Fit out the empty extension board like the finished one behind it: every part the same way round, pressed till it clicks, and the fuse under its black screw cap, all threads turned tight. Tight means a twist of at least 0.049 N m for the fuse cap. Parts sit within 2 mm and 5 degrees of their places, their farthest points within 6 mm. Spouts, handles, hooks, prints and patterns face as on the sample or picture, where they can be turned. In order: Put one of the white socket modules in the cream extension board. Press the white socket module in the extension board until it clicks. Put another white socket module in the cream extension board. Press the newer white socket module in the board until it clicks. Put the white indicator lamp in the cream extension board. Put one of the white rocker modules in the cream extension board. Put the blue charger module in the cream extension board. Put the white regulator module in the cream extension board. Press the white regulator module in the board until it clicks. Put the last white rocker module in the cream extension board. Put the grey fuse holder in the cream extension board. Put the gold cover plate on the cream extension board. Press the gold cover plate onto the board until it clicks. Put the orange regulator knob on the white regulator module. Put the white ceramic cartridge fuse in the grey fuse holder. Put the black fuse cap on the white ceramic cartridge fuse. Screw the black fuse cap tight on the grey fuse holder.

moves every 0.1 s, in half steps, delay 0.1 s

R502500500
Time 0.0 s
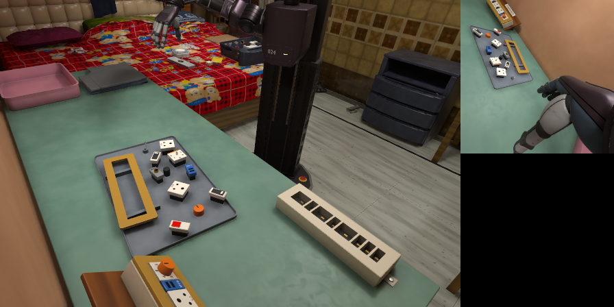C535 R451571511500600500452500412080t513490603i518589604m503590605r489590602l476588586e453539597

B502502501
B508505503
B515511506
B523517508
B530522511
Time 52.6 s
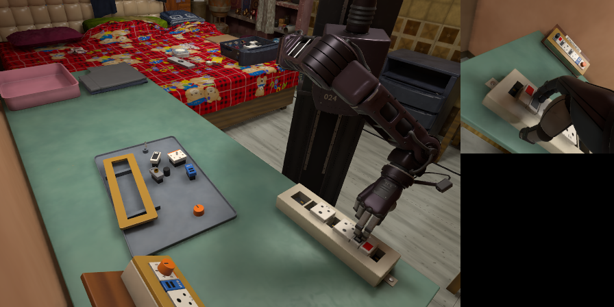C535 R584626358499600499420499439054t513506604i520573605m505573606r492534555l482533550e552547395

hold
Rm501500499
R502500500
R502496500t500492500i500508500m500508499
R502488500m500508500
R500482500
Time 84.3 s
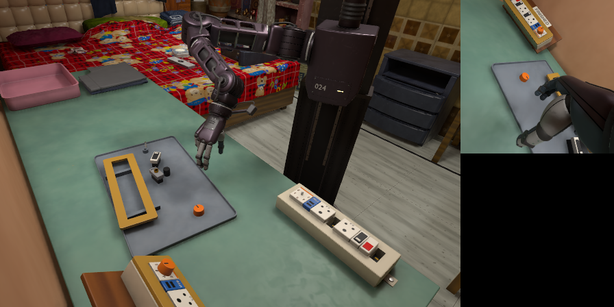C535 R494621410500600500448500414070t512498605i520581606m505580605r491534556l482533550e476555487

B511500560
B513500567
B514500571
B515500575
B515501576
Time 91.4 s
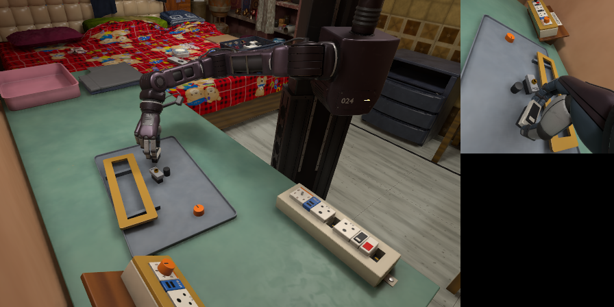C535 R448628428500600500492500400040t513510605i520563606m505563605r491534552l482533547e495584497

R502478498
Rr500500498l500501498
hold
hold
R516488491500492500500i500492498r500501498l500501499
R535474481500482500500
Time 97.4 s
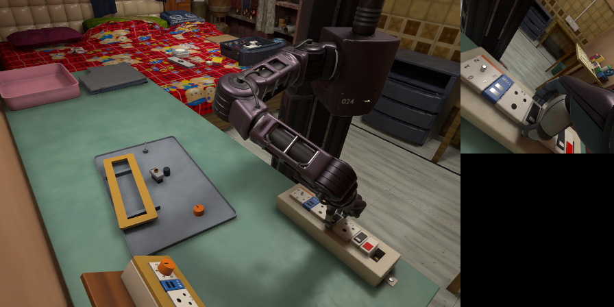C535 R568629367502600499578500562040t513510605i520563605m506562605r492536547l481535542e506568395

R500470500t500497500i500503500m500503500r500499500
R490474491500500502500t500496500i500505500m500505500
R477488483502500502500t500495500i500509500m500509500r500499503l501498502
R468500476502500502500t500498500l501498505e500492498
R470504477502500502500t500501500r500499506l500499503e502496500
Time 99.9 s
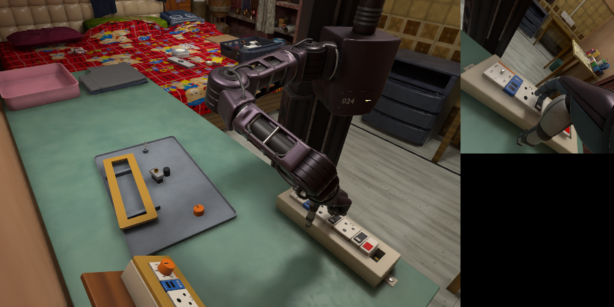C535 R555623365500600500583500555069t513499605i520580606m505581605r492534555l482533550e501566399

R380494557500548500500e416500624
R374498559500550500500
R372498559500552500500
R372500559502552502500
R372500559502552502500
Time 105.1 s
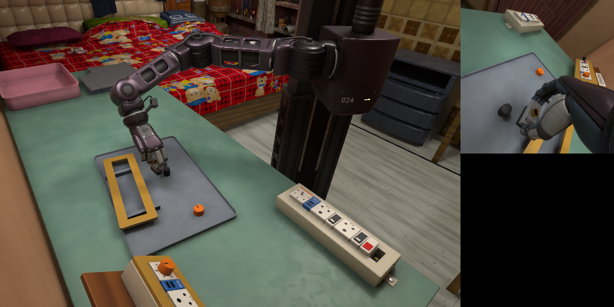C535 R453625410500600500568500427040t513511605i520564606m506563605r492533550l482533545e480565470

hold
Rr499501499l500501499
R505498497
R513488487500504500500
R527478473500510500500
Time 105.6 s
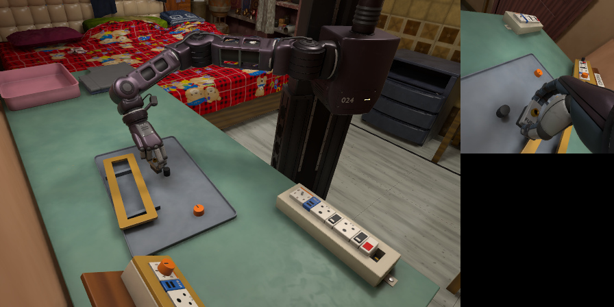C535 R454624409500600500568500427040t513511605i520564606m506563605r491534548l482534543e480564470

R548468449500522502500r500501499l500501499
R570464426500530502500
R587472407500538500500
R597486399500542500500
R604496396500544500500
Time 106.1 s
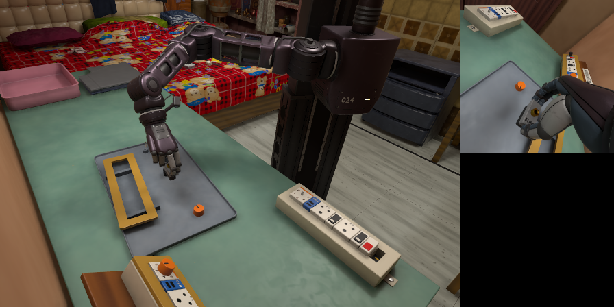C535 R469617393499600500549501413040t513511605i520563606m506563605r491535547l482535542e481559472

R605500401498542500500
R607500409498542500500
R605500417498540500500
R610500424498540500500
R613500427498542500500
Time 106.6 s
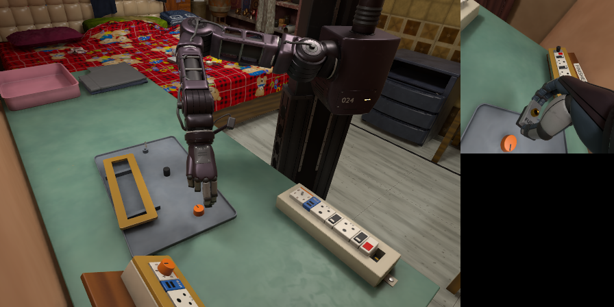C535 R494617370499600501515501401040t513511605i520563606m506563605r491535547l482535542e479553457

R618500431498546500500
R619498435498546502500
R595496452496536501500
R566496472498524500500
R544498485500516500500
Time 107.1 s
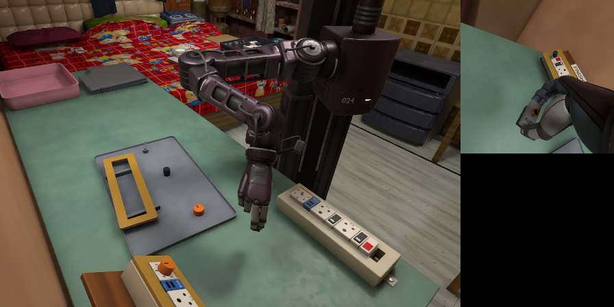C535 R521617355499600500481500402040t513511605i520563606m506563605r491535547l482535542e482567432

R540500488500514500500
R540500488500514500500
R542500487500512500500e520510455
R546500488500512500500e519482453
R546500488500514500500e525454444
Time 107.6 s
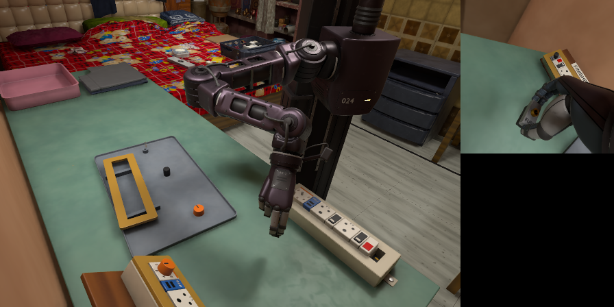C535 R531617352499600500470500405040t513511605i520563606m506563605r491535547l482535542e487573420

R545498490500516500500
R545498490500514500500
R547500492500514500500
R545498490500516502500e550426444
R564498488502520502500e576414429
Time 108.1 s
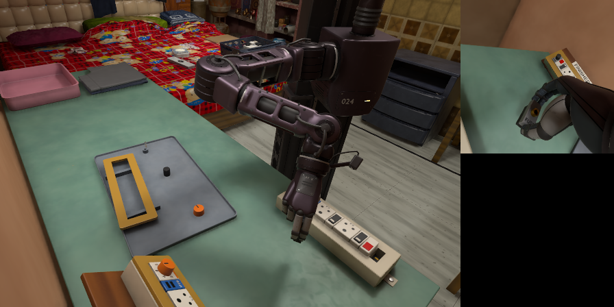C535 R543617349499600500457500410040t513511605i520563606m506563605r491535547l482535542e494562407

R598498485502530500500e621404409
R627500484500540500500e664414402
R639498483500544502500e689428416
R632502487500540502500e683450443
R615506491500532500500e661468467
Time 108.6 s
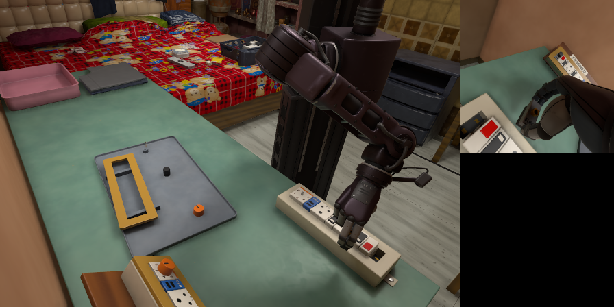C535 R570617345498600501433500426040t513511605i520563606m506563605r491535547l482535542e527541386

R583512496500524500500e619488484
R549516499500514500500e573498494
R522514501t500518497i500492498m499490497r500501500e537500498
hold
R502500502
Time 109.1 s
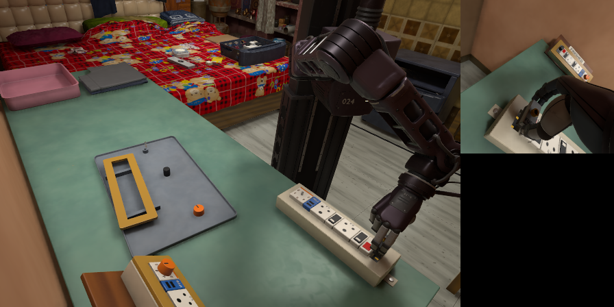C535 R585621344498600501422499437040t513511605i520563605m505563605r492536547l482535542e554537381

hold
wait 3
R501498504
R501498506
hold
hold
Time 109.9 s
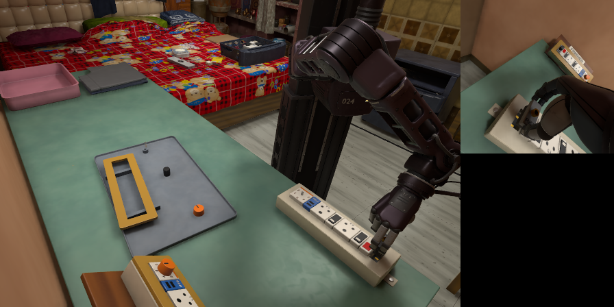C535 R585621344498600501422500437040t513511605i520563605m505563605r492536547l482535542e554537381

hold
R502508500502502500500
R502516500505504503500
R502516500
R502512500
R502510502
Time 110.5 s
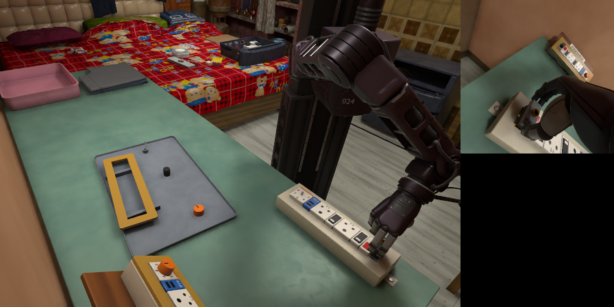C535 R585623344497600504421500438040t513511605i520563605m505563605r492536547l482535542e555539380

R502510502
R502508502
R502508502
hold
hold
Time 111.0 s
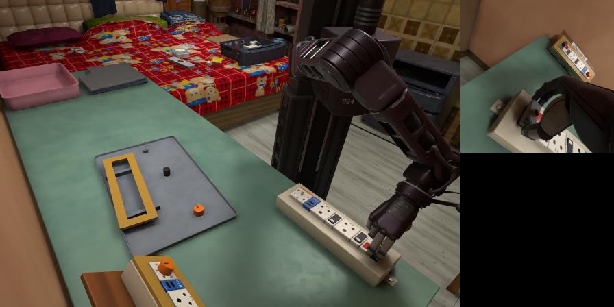C535 R585626344497600504421500438040t513511605i520563605m505563605r492536547l482535542e556541380

hold
R502506500
R502514500502500500500
R502518502
R502514502
R502508502
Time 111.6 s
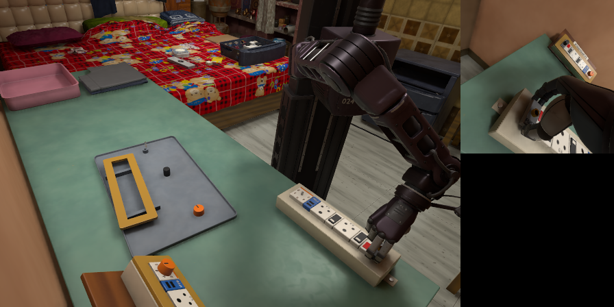C535 R585628344497600505421500438040t512511605i520563605m505563605r492536547l482535542e556543379

hold
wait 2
Rt501509499i500496500m500495499
R502498502t500499500i500499500m500499500
R502486502t500498500i500502500m500502500
R502476502t500496500i500504500m500504500
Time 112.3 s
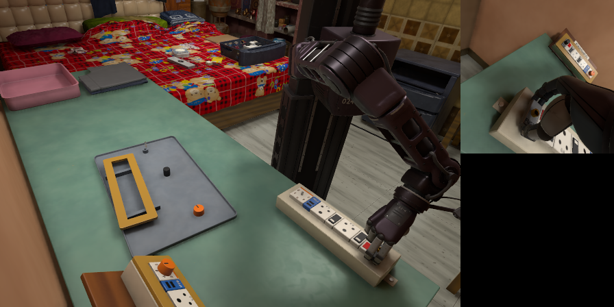C535 R585629344497600505421500438042t513509604i521564605m505564605r492536547l482535542e556543379

R502478502t500495500i500508500m500508500r500500501l500500501
R502488502t500498500r500499504l500498504
Rt500501500i499504500m500504500r500499503l500499503
Rr500499505l501499505
Rr500500503
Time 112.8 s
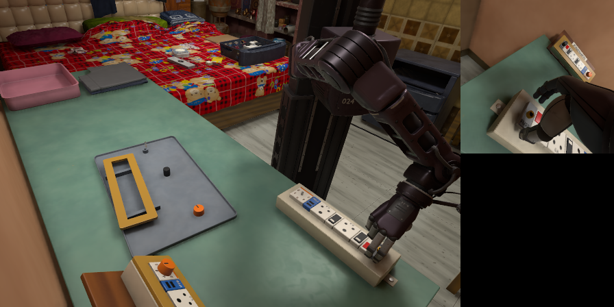C535 R585626344497600505421500438053t513506605i520572605m505572605r492535550l482534546e556541380

Rt500512500i500488500m500488500r500499504l501499504
R502500502498500500500t500512500r500499503
R502500502496500499500t500511500i500488500m500489500l500500501
R501500504497500497500t500503499i500499499m500498499
R501498504497500497500t501508498i500496499m500495498r500500498l500500499
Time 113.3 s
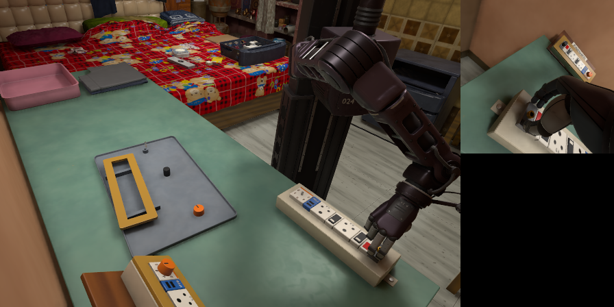C535 R585626344497600503421500438028t513518605i520559605m505560606r492534555l482533550e556541380

R502498502497500497500t500501500i500498500m500498500r500501500l500500501
R502498502496500499500t500505499i500495499m500496499r500500499l500500499
R503500503496500499500t499499501i500500501m500501501r500500501l500500501
R503504503t500504500i500499500m500498500l500500499
R502508502t500497501i500502501m500501501l500500501
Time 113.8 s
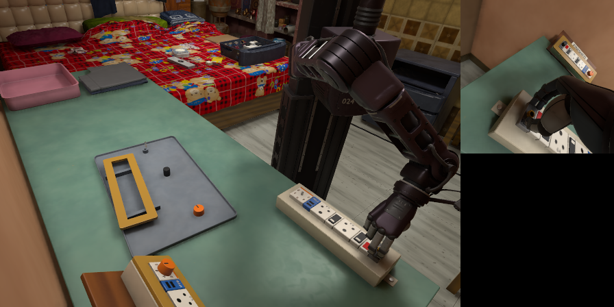C535 R585626344499600500421500438022t513522604i520557605m505557605r492534555l482533550e555541380

R502512502t500498500i500501500e504504499
R502518502e507508497
R502522502500500500500e507510497
R502528502t500497501m500502500
R500532502t500496502
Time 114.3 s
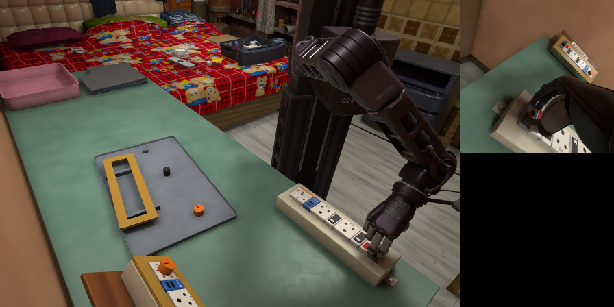C535 R585627344500600499421499438021t513523603i520557605m505557605r492534555l482533550e556541380

Rt500500501i500500501m500499500l500500499
R500514500t501506499i500496499m500496499r500500498l501500498
R500482500t501512497i499493498m500493498
R500466500t501510498i499493499m500495499r500500497l501500498
R500466502t499493502i500503501m500504502r500500502l500500501
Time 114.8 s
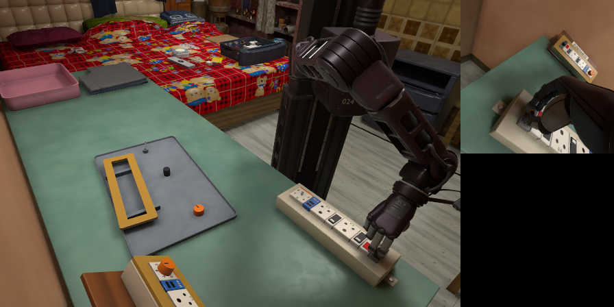C535 R585625344500600500421500438009t513531602i519553604m505552603r492534554l482533549e555541380

Rr500500502
Rt499490502
hold
hold
hold
hold
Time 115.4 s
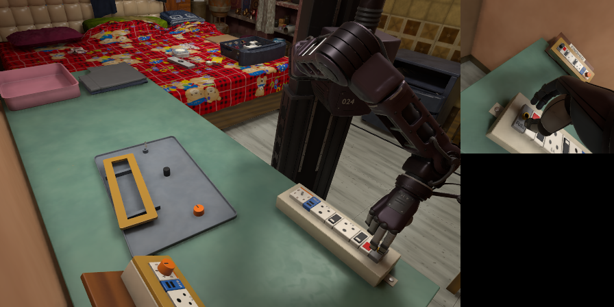C535 R585622344500600500421500438023t512521604i520557605m505557605r492534555l482533550e554538381

R503498503
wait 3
Rt500498501i500503501m500501500
Rt500486501i500516500m500510500r499501503l500500501
Rt500468498i500533496m500525499r499506523l500500514
Rt500460491i498540489m499538493r497537541l497516534
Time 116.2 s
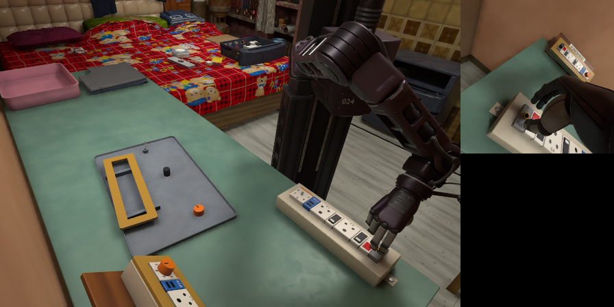C535 R585622344500600500421500438031t512517605i520562606m505560606r492534556l482533550e554538381

Rt500465487i498534487m498540487r494567531l493552532
Rt499477487i498519490r497564511l490570506
Rt500488491i499510493r502539494l495552488
Rt501495495m500506496r504514494
Rt501498497r503509494l502506494
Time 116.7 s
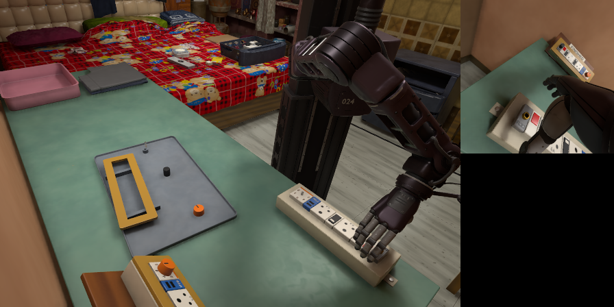C535 R585622344500600500421500438080t512471592i518608592m503607593r487602593l473598578e554538381

R493498503500496500500t500504503i500494504m500495504r501499502l502500500
R477496501500492500500i500494504m500495504
R447496500498484500500i500495504m500494504r500495504
R412496500500474500500t500503502i500498502
R381496502500466500500t500503502
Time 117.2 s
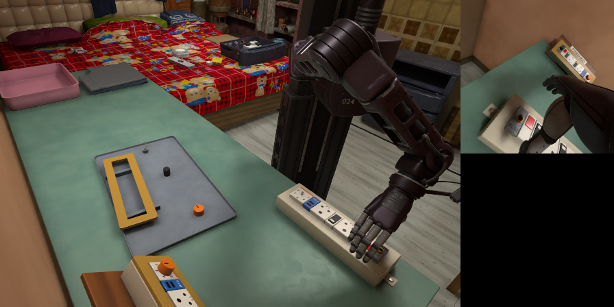C535 R580622344500600500425500434080t512473593i517604594m504605596r489604593l476600576e548537382

R364498504500462500500t500501501e337514551
R359500509500462500500t500501500e318546571
R358500511498464500500t500502501i500498501e316572596
R360500513498470502500t500507504i500495503m500497501e332590616
R359500517498476502500t500512506i500493503m500496501e360594630
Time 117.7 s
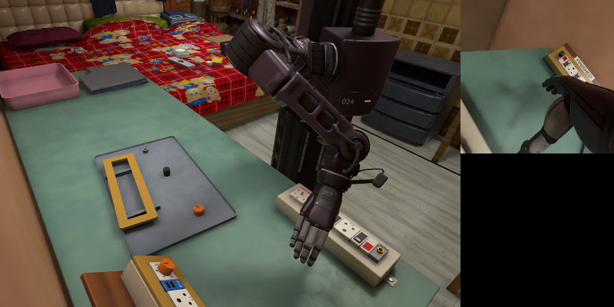C535 R547622345500600500449500414080t512475595i517603596m504603597r490604594l476600576e509543396

R359500523500482502500t500498499i500502499m500501500e392594633
R362500530500486502500e418580633
R360500538
R365500543498500502500
R370500548498506502500
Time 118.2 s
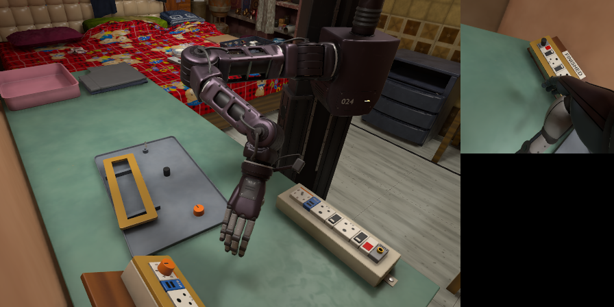C535 R515622349500600499463499407080t512477596i517602596m504603597r490604594l476600576e483564428

R373500553500514502500
R375500562500520500500
R378500567500526500500
R381500573500532502500
R382500578502538502500e507528567
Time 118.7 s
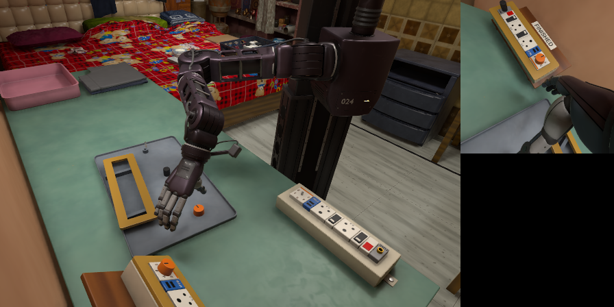C535 R479622365500600498451498413080t512476595i517603596m504603597r490604594l476600576e479573453

R385500582500544502500
R386502585500548502500
R390510586502548502500
R399524582502548500500e508514528
R419532568500540502500e506516518
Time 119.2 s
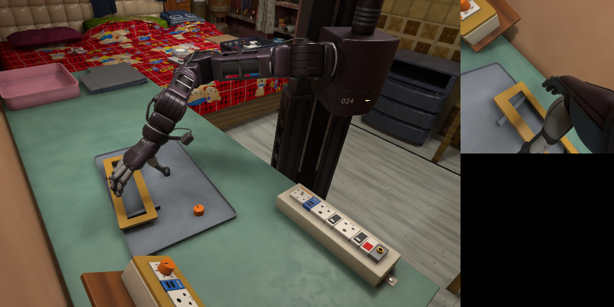C535 R449623386498600498423497437080t512476595i517603596m504603597r490604594l476600576e481578468

R444532547500528502500e504512509
R470522524500516502500
hold
hold
hold
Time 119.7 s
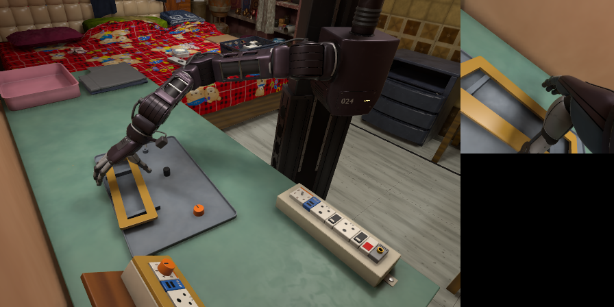C535 R435629396498600498411497455080t512476595i517603596m504603597r490604594l476600576e482580471

R502500498
hold
R502506498t500505503i500495503m500495503r500495504l500495504
R504516499
R504526499i500495504m500495504r500494504l500496504
R504530499i500496503m500497503l500498502
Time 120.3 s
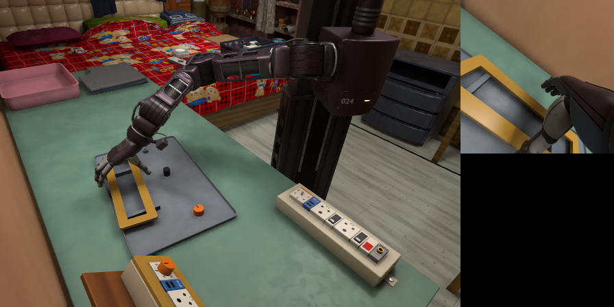C535 R435631396497600498411497455080t512479597i517599598m504600599r490600597l476596579e482581471

R504526499t500501501
R502518500t500502501
R502512500i500498501m500498500
Rt500499500i501500500m500499500
Rt500501501
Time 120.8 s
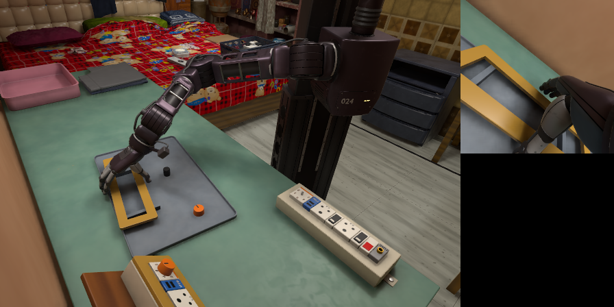C535 R436636396497600498411497455080t512482599i517595601m504596602r490597599l476594581e482581471

hold
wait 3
R503500497
hold
hold
hold
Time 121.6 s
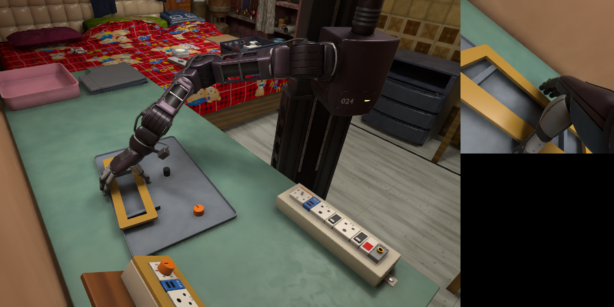C535 R436637396497600498411497455080t512483600i518595601m504596602r490597599l476594581e482581470

Rt500504502i499494503m500495503r500494503l500495503
Rt500506503
Ri500494503m500495503r500494503l500495504
Ri500496502m500494501r500495501l500497503
Rt501499499i500501500m500494500r500495500
Rr500495500l501497502
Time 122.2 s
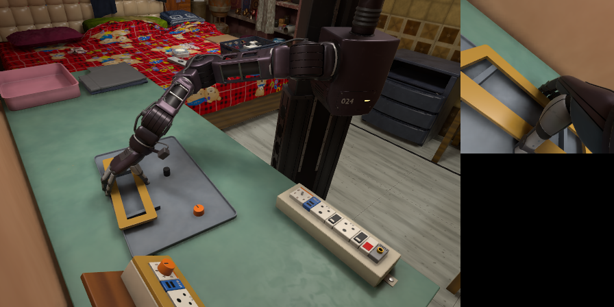C535 R436637396497600498411497455080t512487602i518591604m504590605r490590602l476588585e482581470

Rt500507502i500497501m500501500r500499500l501497502
Rt499514505i500494502m500501501r500499500
Rt499519505i500492502m500499501r500498501
Rt499516504i500493502m500496501
hold
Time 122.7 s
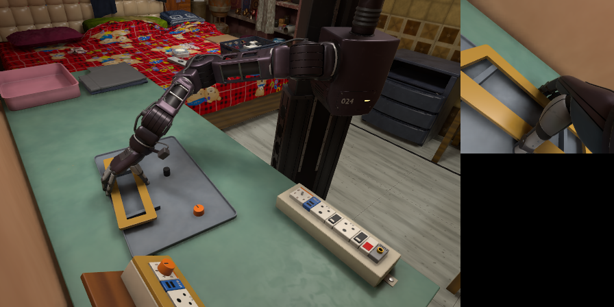C535 R436637396497600498411497455080t513488603i518589604m504589605r490588602l477584588e482581470

hold
R502492498r500497501
R502484498502500502500
R502472498
R502464498
R502462500e501500504
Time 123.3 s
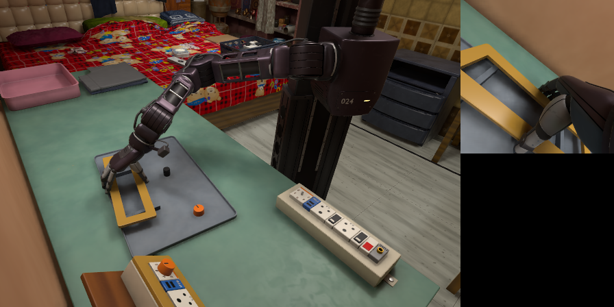C535 R436635396497600499411497455080t512489603i518590604m504589606r490588602l477584588e482580470

R502466500
R502478498
hold
hold
hold
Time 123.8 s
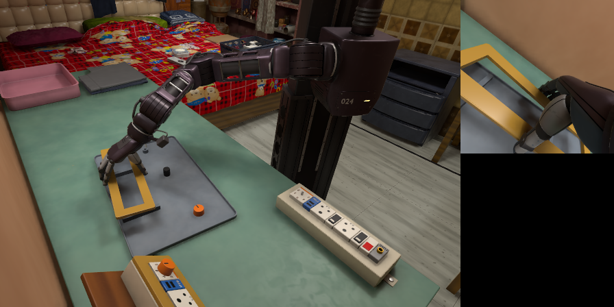C535 R436628396497600499411497455080t512489603i518590604m504589606r489589602l477584588e482580471

R511488496500492500500
R526474494500482500500
R549460491500464500500
R571454487500450500500t499514503r501497501
R588464481500438500500e508500527
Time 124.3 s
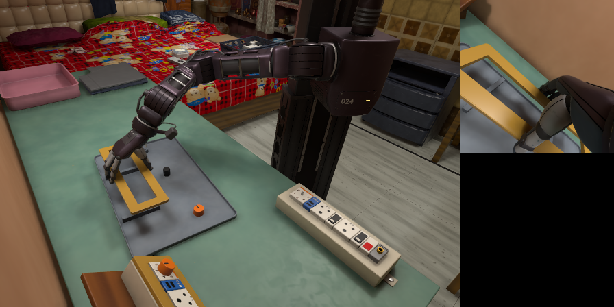C535 R442622395497600498420497441080t512489603i518590604m504589606r490589602l477584588e483579474

R597480479500430498500e507500522
R600492476500426498500e505498515
R599498478500426500500e503500507
R601500478500426500500
R603500478500426498500
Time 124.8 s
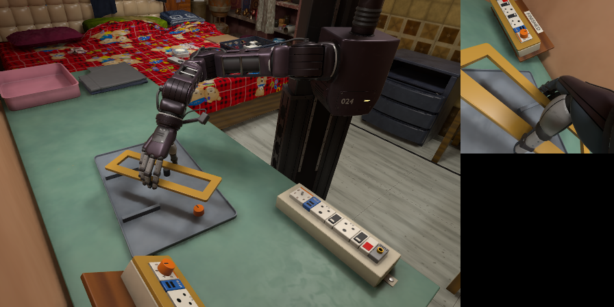C535 R466618389498600497468497405080t512489603i518590604m504589606r490589602l477584588e484579479

R604500476502426498500
R602500476502426500500e490498471
R602500476500426500500e490502465
R599498478500428498500e488498454
R601500478500426498500e486492444
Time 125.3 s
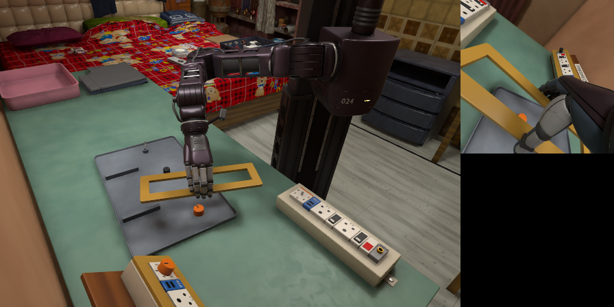C535 R491619384499600497531498405080t512489603i518590604m504589606r490589602l477584588e482578474

R602500476500428500500e486488435
R602500476500428500500e486482425
R601498478502426500500e489476411
R599498479502426500500e495474406
R599498478500428500500
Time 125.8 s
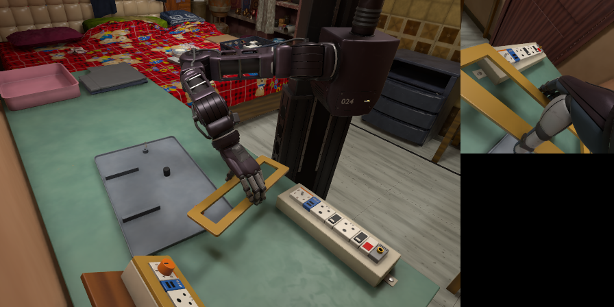C535 R516619379500600498581499442080t512489603i518590604m504589606r490589602l477584588e479574457

R601500478500428500500t500513503i499492502r500497501
R601500478500428500500
R599498478500428500500
R599498479500428500500
R599498479500428500500
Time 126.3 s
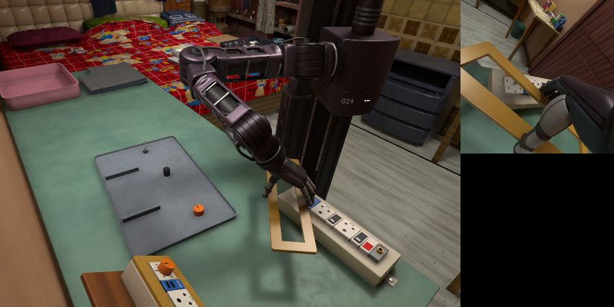C535 R541619373501600499600499501080t512489603i517589604m504589606r490588602l477584588e483564429

R599500479500430500500
R593504480500434500500e578480391
R582508482498440500500e579488407
R562512488498454500500e562498434
R538514494498472500500e539502462
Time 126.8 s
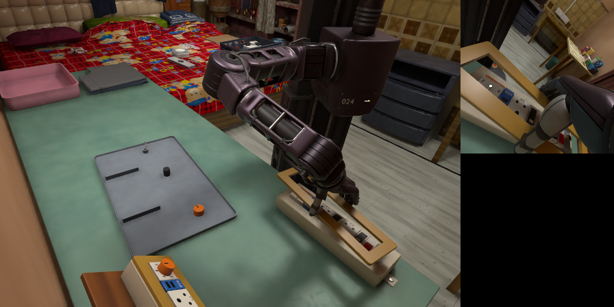C535 R564620368501600500583499556080t512489603i517589604m504589606r490588602l477584588e500557400

R516508500500488500500e521504480
R506502501
hold
hold
hold
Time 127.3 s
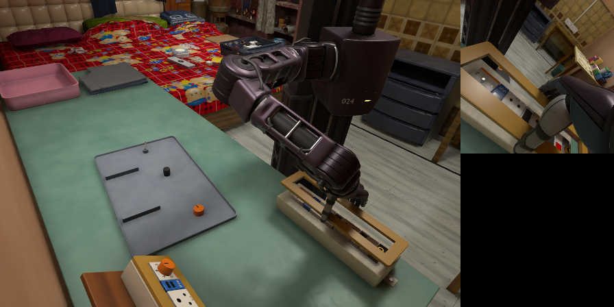C535 R567622367501600500578499563080t512489603i517589604m504589606r490588602l477584588e506558395

hold
Ri501492503r500498501
R499498504
hold
R502498502
hold
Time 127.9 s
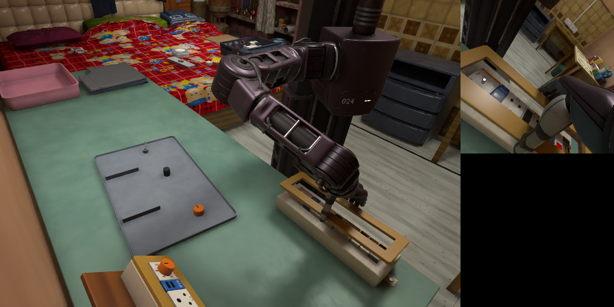C535 R567622368501600500578499563080t512488603i518590604m504588606r490589603l477584588e506558395

hold
R502506502502500500500
R502512502
R502516502502502498500
R502516500
